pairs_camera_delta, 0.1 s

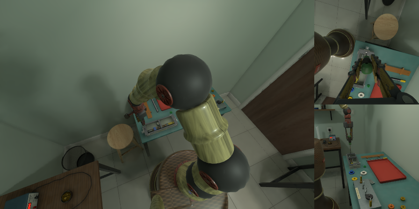R -112 122 853, 0 55 84, -61 -66 44, 31. Base. Camera 1741, 0 -55 -83

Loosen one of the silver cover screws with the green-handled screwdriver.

position x=+0 y=+2 z=+2 rotation rx=-0.1 ry=-3.7 rz=-5.2 grip=-31 | base forward=+0 left=+0 turn_left=+0.0
